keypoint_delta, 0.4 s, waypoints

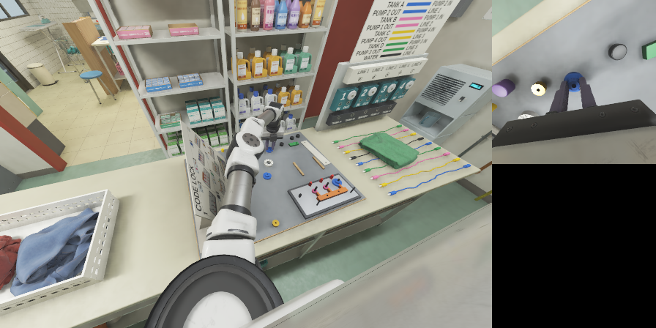R 130 597 680, 0 100 1, 99 0 11, 22. Base. Camera 630, 0 73 68, 100 0 0

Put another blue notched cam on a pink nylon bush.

R501477499511499501490499499 B500500500
